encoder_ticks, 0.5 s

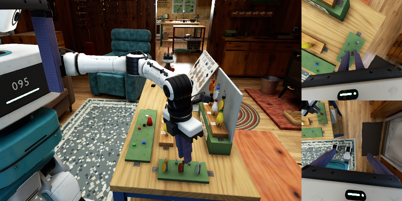R joints 154 32 -115 91 142 -104 53, 359 -169 1199, 0 0 -100, 0 -100 0, 128. L joints 89 23 -87 76 78 -94 99, 574 151 880, 13 13 -98, 73 -68 0, 18. Torso joints 303. Base. Camera 606 -350 1318, -26 86 -43, 96 29 0
3804,2414,740,3079,3665,864,2650,128,3059,2308,1059,2908,2932,980,3179,18,303,0,0,2048

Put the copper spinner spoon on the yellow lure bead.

3804,2414,740,3079,3665,864,2650,128,3043,2309,1054,2910,2920,994,3182,0,303,0,0,2048
